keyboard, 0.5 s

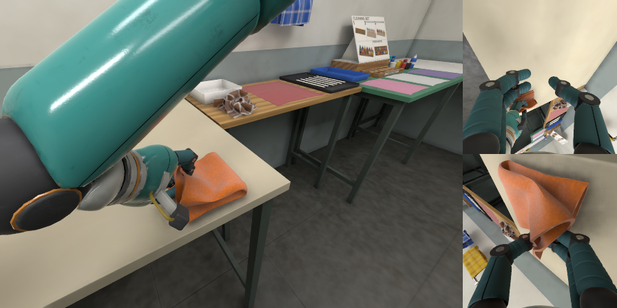R -88 231 266, 20 64 74, -64 66 -40, 0, tips 0 -9 145, 12 6 143, -12 7 145. L -323 127 136, 1 84 55, -47 -48 74, 28, tips 0 23 145, 12 -22 147, -12 -22 146. Base. Head -31 34. Camera 1061, 0 56 83, 100 0 0

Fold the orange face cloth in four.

R> a2 f5 s3 l1
